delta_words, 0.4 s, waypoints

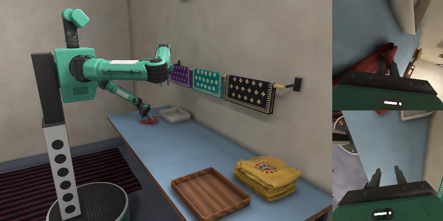R -16 274 1380, 0 100 1, 89 -1 46, 40. L -129 608 1633, 60 59 -54, 45 -81 -38, 11. Base. Camera 637, -1 31 95, 100 3 0

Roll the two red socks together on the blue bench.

R right 0 L left 1 up 3 away 1 tipaway 0 open 16 B500500500
